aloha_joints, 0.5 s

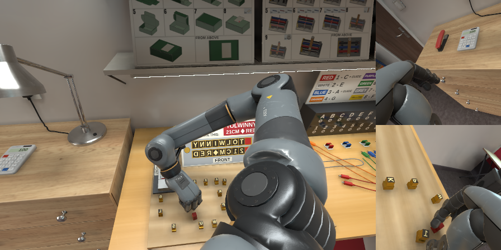R joints 51 90 -82 113 -74 87 33, 294 -306 929, 0 0 -100, -100 7 0, 8, tips 17 30 123, 25 64 125, 6 44 75, -13 40 66. L joints 42 56 -21 124 51 -99 50, 569 209 1183, 0 0 -100, -100 0 0, 96, tips 17 13 122, 29 -106 123, 6 -107 125, -18 -107 121. Torso joints 725. Base. Head -51 38. Camera 105 -67 1493, 50 -62 -61, -78 -63 0
[0.739, 0.978, -0.359, 2.158, 0.889, -1.730, 0.875, 1.00, 0.017, 0.013, 0.122, 0.029, -0.106, 0.123, 0.006, -0.107, 0.125, -0.018, -0.107, 0.121, 0.897, 1.572, -1.428, 1.969, -1.298, 1.522, 0.580, 0.08, 0.017, 0.030, 0.123, 0.025, 0.064, 0.125, 0.006, 0.044, 0.075, -0.013, 0.040, 0.066, 0.725, 0.000, 0.000, 0.000, -0.888, 0.656]

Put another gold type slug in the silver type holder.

[0.739, 0.978, -0.359, 2.159, 0.889, -1.731, 0.876, 1.00, 0.017, 0.013, 0.122, 0.029, -0.106, 0.123, 0.006, -0.107, 0.125, -0.018, -0.107, 0.121, 0.867, 1.556, -1.442, 1.936, -1.323, 1.492, 0.554, 0.10, 0.017, 0.028, 0.123, 0.025, 0.065, 0.125, 0.006, 0.044, 0.074, -0.013, 0.041, 0.066, 0.725, 0.000, 0.000, 0.000, -0.886, 0.656]
